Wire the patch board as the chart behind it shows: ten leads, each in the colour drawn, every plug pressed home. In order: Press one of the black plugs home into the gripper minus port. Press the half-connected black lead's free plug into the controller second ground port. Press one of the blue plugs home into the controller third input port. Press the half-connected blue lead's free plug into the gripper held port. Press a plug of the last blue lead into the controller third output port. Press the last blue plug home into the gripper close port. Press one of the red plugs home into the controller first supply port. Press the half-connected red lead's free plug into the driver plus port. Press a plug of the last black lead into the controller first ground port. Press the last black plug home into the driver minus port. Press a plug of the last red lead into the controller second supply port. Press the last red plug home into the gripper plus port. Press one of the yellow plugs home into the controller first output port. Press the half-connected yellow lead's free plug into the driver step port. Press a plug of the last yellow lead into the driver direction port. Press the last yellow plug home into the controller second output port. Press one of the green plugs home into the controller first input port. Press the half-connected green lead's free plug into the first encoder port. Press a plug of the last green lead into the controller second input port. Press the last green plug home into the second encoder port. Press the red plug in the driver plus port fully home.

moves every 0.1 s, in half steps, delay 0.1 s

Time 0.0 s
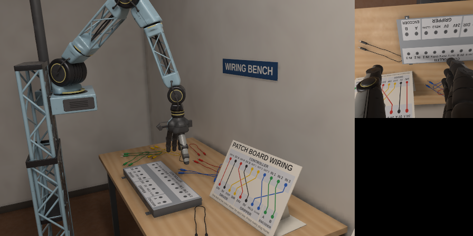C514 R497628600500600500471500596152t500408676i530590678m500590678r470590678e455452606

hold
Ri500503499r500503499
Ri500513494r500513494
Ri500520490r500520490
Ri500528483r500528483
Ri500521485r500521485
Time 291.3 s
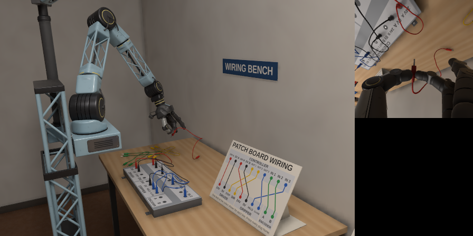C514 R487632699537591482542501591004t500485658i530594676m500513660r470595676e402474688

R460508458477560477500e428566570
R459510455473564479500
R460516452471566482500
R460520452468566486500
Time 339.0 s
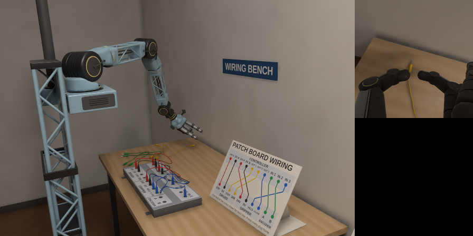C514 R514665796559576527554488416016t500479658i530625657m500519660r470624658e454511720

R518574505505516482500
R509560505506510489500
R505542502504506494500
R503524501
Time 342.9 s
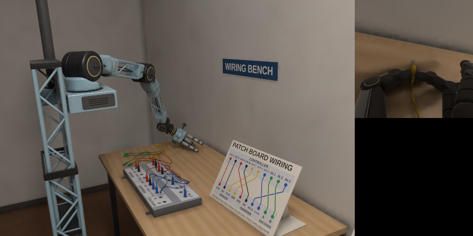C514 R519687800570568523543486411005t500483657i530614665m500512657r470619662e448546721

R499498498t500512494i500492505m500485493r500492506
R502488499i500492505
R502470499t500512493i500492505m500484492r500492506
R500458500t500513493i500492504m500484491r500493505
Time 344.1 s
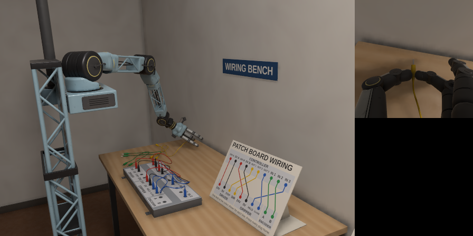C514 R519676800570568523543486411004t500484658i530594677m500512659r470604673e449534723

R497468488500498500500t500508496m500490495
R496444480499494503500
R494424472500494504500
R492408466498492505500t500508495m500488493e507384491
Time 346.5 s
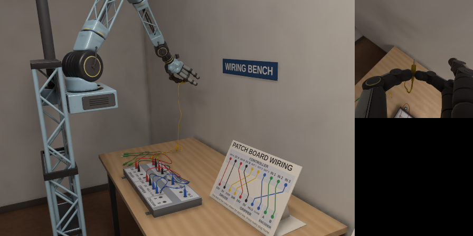C514 R506560759542578547584487447004t500484659i530594677m500512659r470603673e434419666

R495398467499484503500
R494406472499484503500
R494416476498486501500
R496430480498488501500
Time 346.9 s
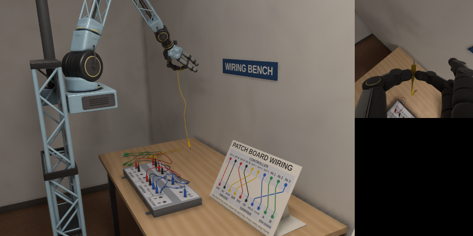C514 R504543753536578551589487456004t500484659i530594677m500512659r470603673e425412656

R498444486498490501500
R500464489
R499478494500496500500t500512492i500499500m500483490r500504497
Rt500509494i500497501m500488493r500503498
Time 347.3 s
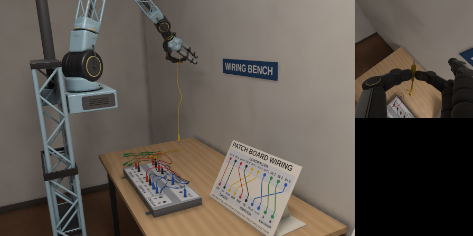C514 R503532750533579552591487461004t500484659i530594677m500512659r470603673e418408649

Rt500508495i500499500m500490495
Rr500505497
Ri500502499
hold
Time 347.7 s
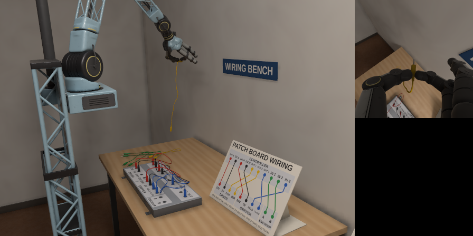C514 R504532750533579552591487462004t500484659i530593677m500512660r470605672e418408648

hold
hold
hold
hold
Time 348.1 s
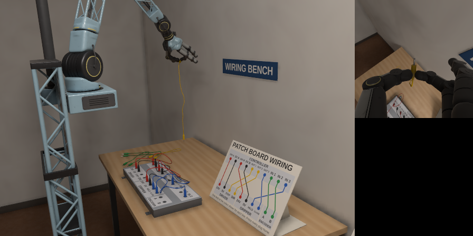C514 R504532750533579552591487462004t500485659i530594676m500512660r470607671e418408648

hold
hold
hold
hold
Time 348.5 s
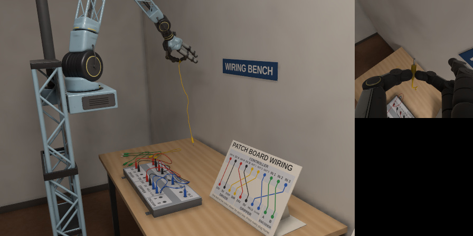C514 R504532750533579552591487462004t500485659i530594676m500512660r470607671e418408648

hold
hold
hold
hold
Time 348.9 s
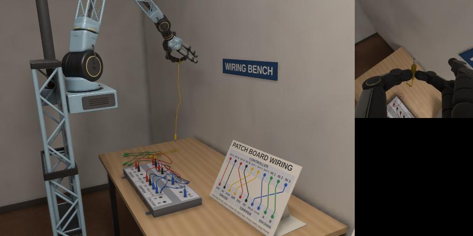C514 R504532750533579552591487462004t500485659i530594676m500512660r470607671e418408648

hold
hold
hold
hold
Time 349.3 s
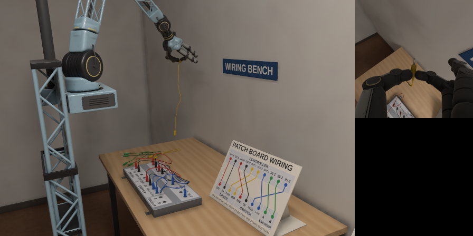C514 R504532750533579552591487462004t500485659i530594676m500512660r470607671e418408648

hold
hold
hold
Rt500507495m500489493
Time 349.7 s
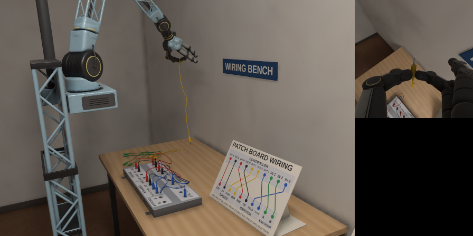C514 R504532750533579552591487462004t500485659i530594676m500512660r470607671e418408648

hold
hold
hold
hold
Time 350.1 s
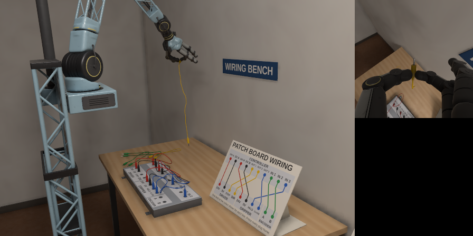C514 R504532750533579552591487462004t500484659i530594676m500512660r470607671e418408648

hold
hold
hold
hold
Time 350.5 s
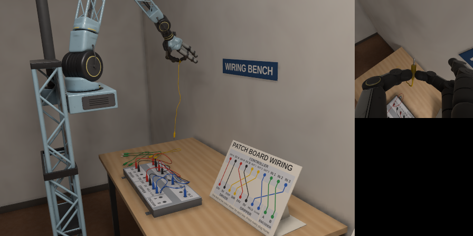C514 R504532750533579552591487462004t500484659i530594676m500512660r470607671e418408648

hold
hold
hold
hold
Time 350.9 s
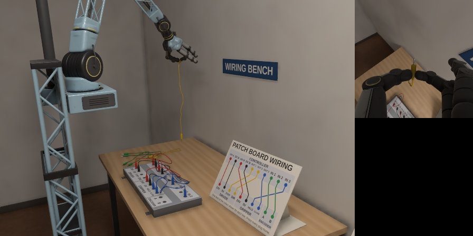C514 R504532750533579552591487462004t500484659i530594676m500512660r470607671e418408648

hold
hold
hold
hold
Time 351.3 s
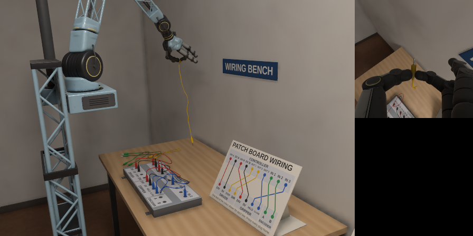C514 R504532750533579552591487462004t500484659i530594676m500512660r470607671e418408648

hold
hold
hold
hold
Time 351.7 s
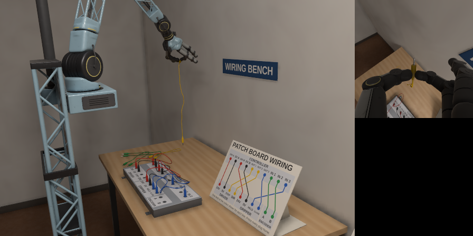C514 R504532750533579552591487462004t500484659i530594676m500512660r470607671e418408648

hold
hold
hold
hold
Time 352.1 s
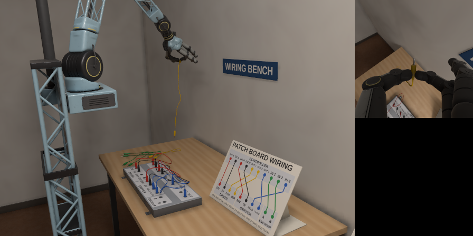C514 R504532750533579552591487462004t500484659i530594676m500512660r470607671e418408648

hold
hold
hold
hold
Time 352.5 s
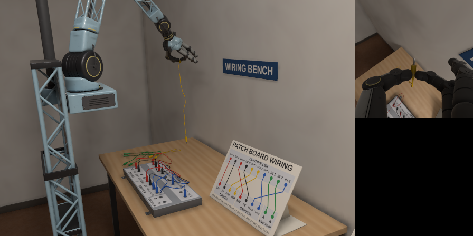C514 R504532750533579552591487462004t500484659i530594676m500512660r470607671e418408648

hold
hold
hold
hold
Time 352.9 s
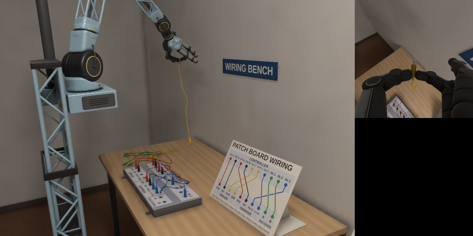C514 R504532750533579552591487462004t500484659i530594676m500512660r470607671e418408648

hold
hold
hold
hold
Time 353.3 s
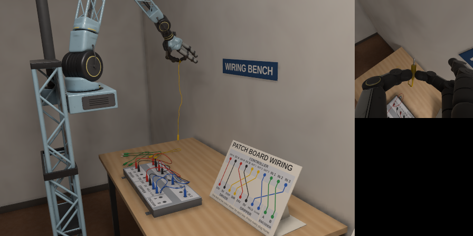C514 R504532750533579552591487462004t500484659i530594676m500512660r470607671e418408648

hold
hold
hold
hold
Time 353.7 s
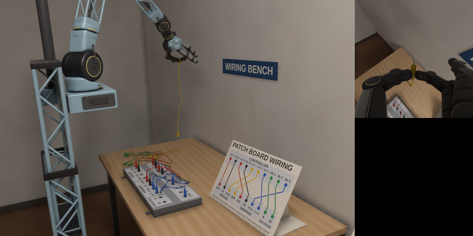C514 R504532750533578552591487462004t500484659i530594676m500512660r470607671e418408648

hold
hold
hold
hold
